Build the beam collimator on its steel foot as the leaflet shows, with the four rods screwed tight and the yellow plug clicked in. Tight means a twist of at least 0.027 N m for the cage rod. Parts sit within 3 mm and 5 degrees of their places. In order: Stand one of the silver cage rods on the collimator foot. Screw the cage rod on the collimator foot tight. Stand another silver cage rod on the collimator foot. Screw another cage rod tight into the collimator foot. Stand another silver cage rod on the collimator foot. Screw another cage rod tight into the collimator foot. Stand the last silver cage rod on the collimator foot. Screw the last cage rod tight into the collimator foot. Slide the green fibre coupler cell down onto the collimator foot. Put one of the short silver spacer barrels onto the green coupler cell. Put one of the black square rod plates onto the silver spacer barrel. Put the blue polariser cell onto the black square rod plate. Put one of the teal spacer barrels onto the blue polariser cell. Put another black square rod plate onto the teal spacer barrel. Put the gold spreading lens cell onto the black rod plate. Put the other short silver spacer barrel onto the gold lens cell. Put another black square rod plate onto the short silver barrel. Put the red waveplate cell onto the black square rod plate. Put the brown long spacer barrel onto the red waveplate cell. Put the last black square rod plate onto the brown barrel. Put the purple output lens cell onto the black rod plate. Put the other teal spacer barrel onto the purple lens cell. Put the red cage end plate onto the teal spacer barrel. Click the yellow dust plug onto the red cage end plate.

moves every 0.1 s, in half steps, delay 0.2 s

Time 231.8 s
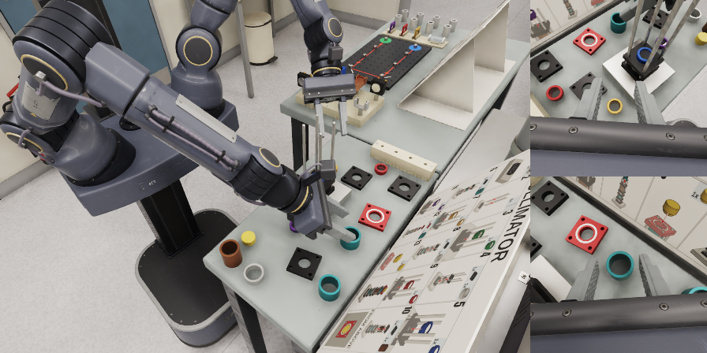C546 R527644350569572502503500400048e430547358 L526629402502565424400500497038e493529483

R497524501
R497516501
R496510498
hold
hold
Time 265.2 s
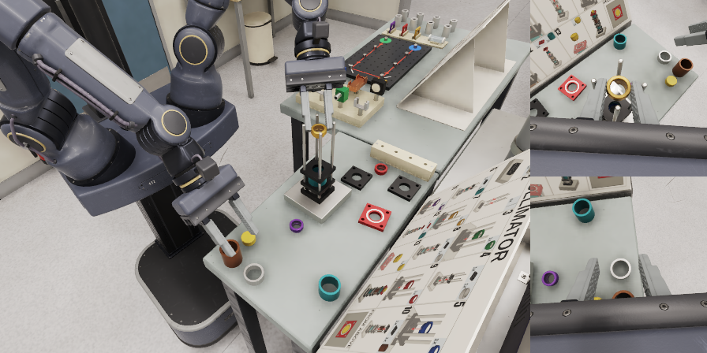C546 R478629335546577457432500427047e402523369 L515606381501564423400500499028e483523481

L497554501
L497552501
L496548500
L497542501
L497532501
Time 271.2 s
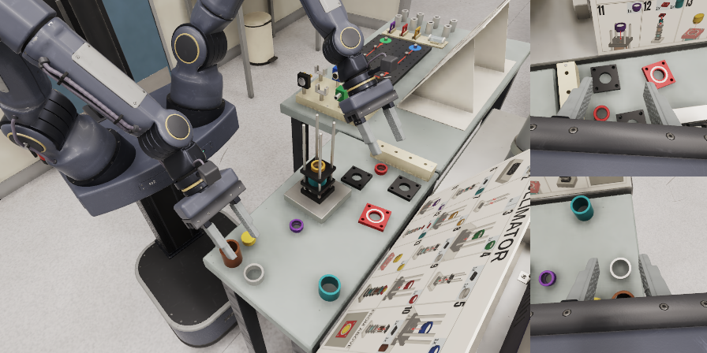C546 R478632335546577457432500427047e404524368 L555629389539573444419499442061e498530467

R497538501 L535500480504478502500
R497524501 L524498489503484499500
R497514503 L515500495503490499500
R497508501 L505500498
hold
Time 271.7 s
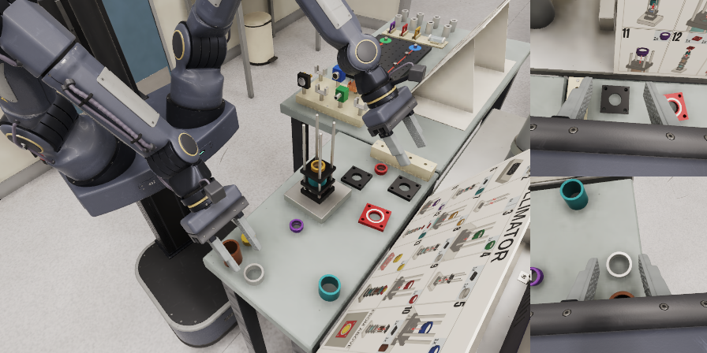C546 R478642335546577457432500427047e410529363 L565630383548575455432500427061e492529442

hold
L497498501500500500500
hold
hold
R497510501
R499524502
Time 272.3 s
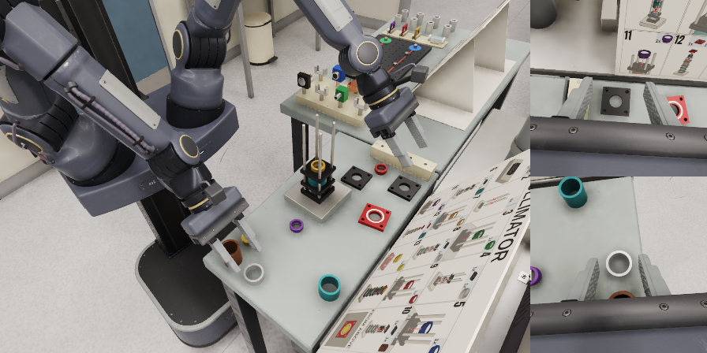C546 R478643335546577457432500427047e411530362 L566630383549576456433500426061e491529439

R499534502
R497536501
R497532501
R497526501
R497520501
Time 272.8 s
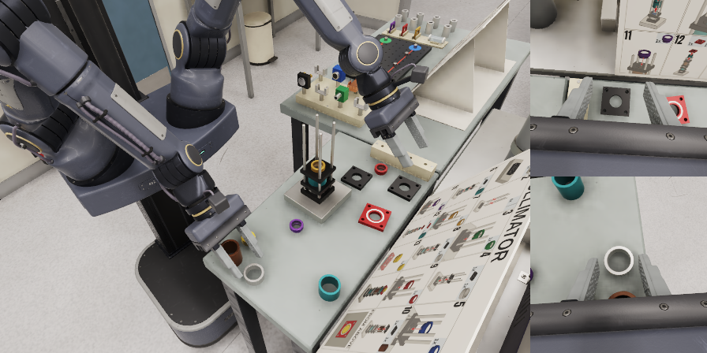C546 R478650335546578457432500427047e415535357 L566630383549576456433500426061e491529439

R498510499
R497504501
R499500502
hold
hold
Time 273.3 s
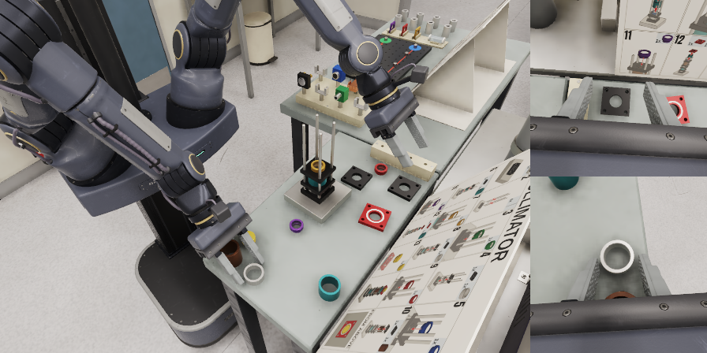C546 R478655335546577457432500427047e417539354 L566630383549576456433500426061e491529439

R497498501500500500497
hold
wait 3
R498500499500500500497
hold
R497498501500500500497
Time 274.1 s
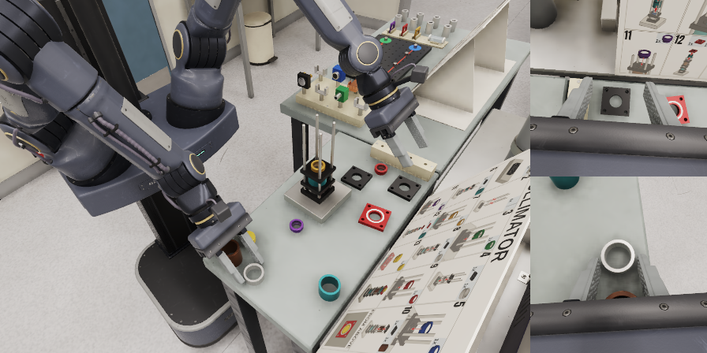C546 R478655335546578457432500427044e417539355 L566630383549576456433500426061e491529439

R497498501
R497498501500500500497
hold
hold
hold
hold
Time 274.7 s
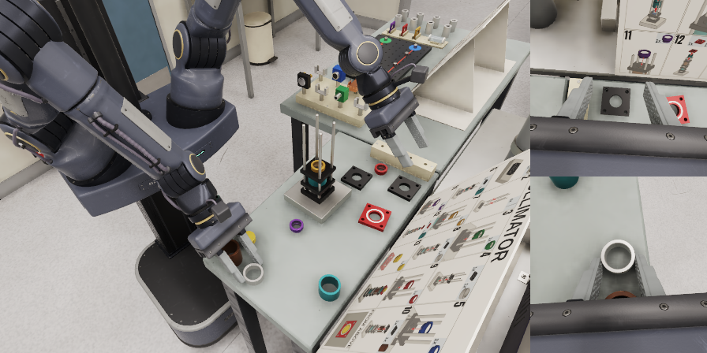C546 R478655335546578457432500427039e417539355 L566630383549576456433500426061e491529439

R499482502
R500462504499498497500
R501442513499494497500
R505428524497488497500e462452545
R510420537495480496500
R514418549496474494500
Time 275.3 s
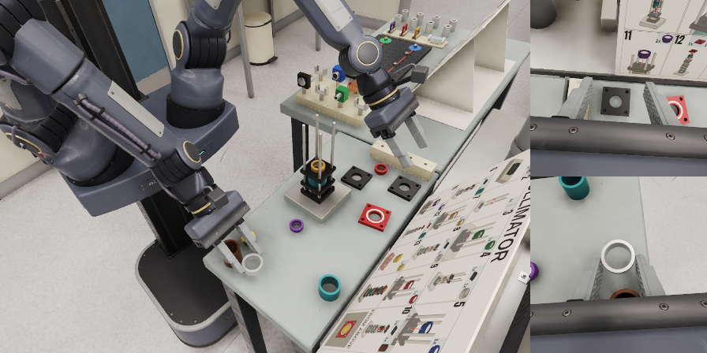C546 R479646337548577458434500425039e413533358 L566630383549576456433500426061e491529439

R515416556494472493500
R515416556495472491500
R515416556495472491500
R515416556497472492500
R515418556497472492500
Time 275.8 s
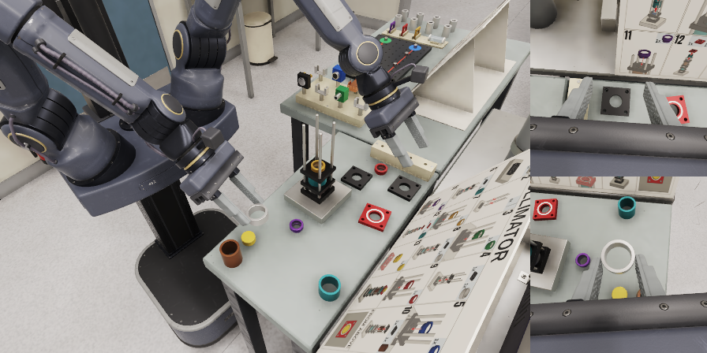C546 R483624350562572468454500411039e399522369 L566630383549576456433500426061e491529439

R515418556498472490500
R519422558498472490500
R522428561498470490500
R529450564498470490500
R534470562499472491500
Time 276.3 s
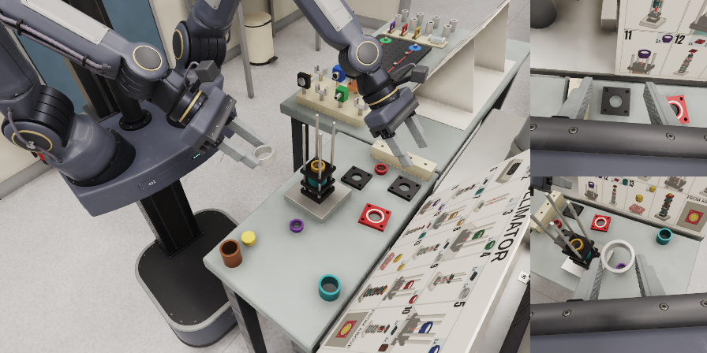C546 R488602366574565483478500402039e384516378 L566630383549576456433500426061e491529439

R531486554499478493497
R525490543500482494500
R515494532500488496500
R510496517499492497500
R504498510
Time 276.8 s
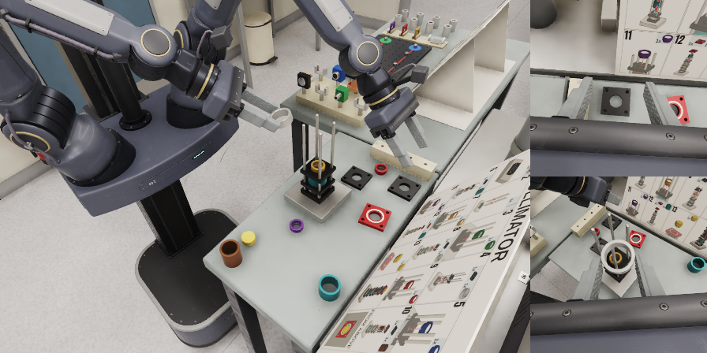C546 R497596379580560499499500400039e384517375 L566630383549576456433500426061e491529439

hold
hold
hold
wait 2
R513500501
R532502501
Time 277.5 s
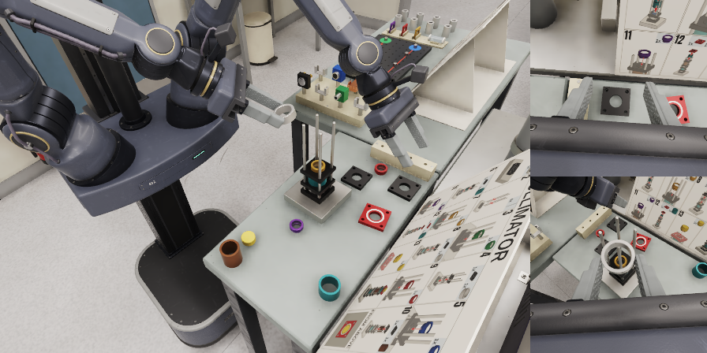C546 R498596381580560501501499400039e386517375 L566630383549576456433500426061e491529439

R547504502501500503500
R554504501
R548508501
R536512502
R518518503
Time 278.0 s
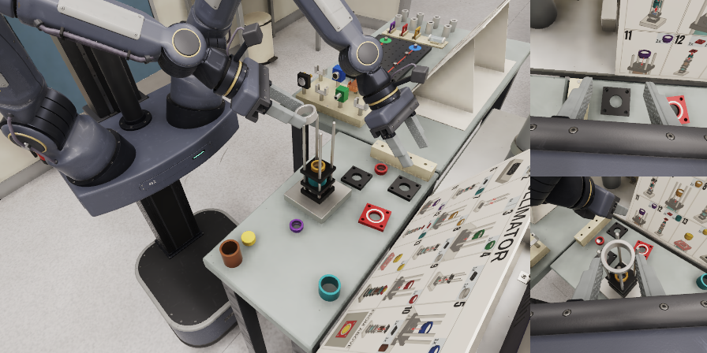C546 R509597381579561501501500400039e395520370 L566630383549576456433500426061e491529439

R506524500
R497520501500500500500
R496510500
R496504500
hold
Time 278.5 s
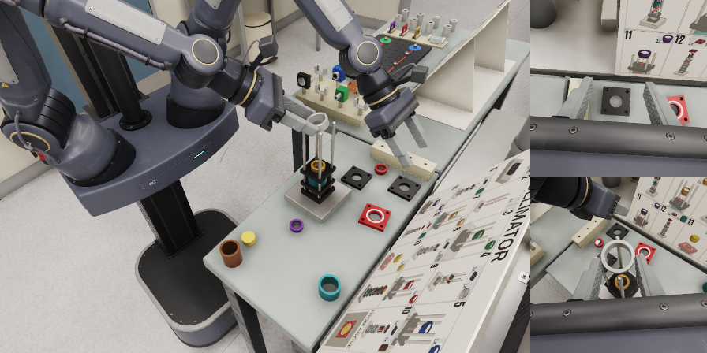C546 R513603381579561501501500400039e402521375 L566630383549576456433500426061e491529439

hold
hold
R498500499
hold
R498502499
R497504501
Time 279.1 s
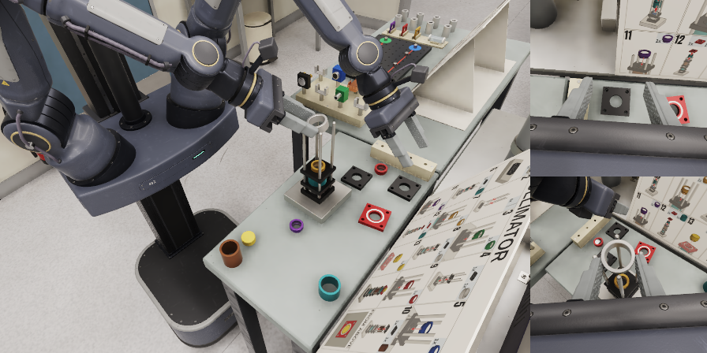C546 R513603381579561501501500400039e403521377 L566630383549576456433500426061e491529439

R497506503
R497506501
R498504499
R498504499
R496504498
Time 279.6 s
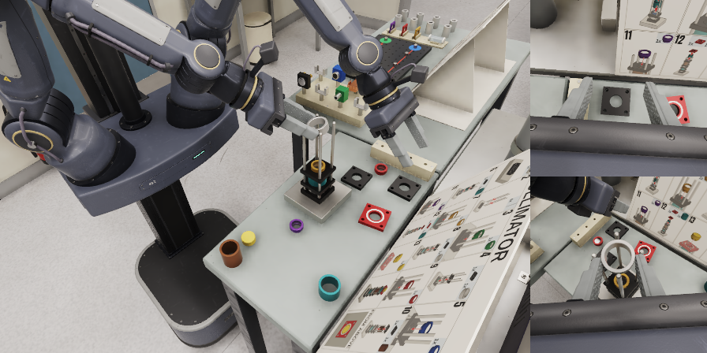C546 R513605381579561501501500400039e404521381 L566630383549576456433500426061e491529439

hold
hold
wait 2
R497500503
hold
R497500503
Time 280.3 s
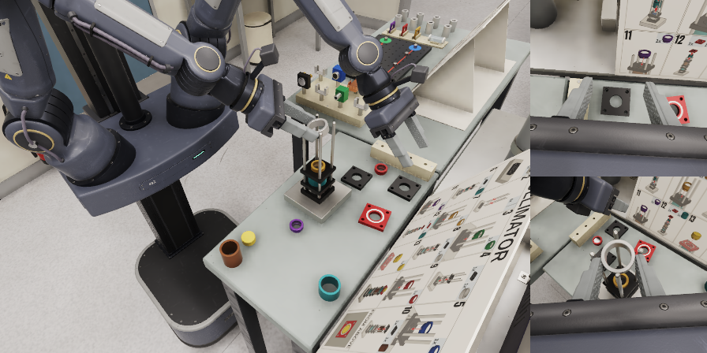C546 R513606381579561501501500400039e405520384 L566630383549576456433500426061e491529439

hold
hold
hold
R496512500
R497528501
